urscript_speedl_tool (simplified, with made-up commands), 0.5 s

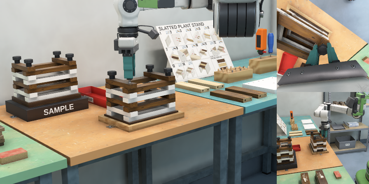R -37 294 1488, 0 100 0, -18 0 -98, 28. Base. Camera 1280, -1 23 97, 100 3 0

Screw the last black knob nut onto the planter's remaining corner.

speedl(in_tool([0.000, 0.001, 0.015, 0.00, 0.01, 0.98]), a=5)
rq_move(254)
set_base([0.000, 0.000, 0.000])
